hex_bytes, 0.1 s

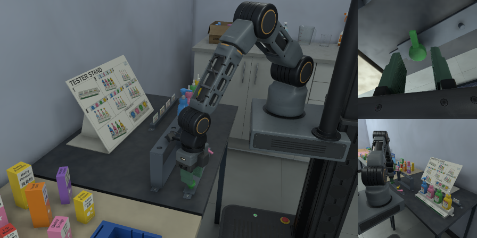R 52 558 753, 0 100 1, 61 -1 79, 38. Base. Camera 609, 1 44 90, 100 -2 0

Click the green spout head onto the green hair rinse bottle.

8037F980580080080097C800800800
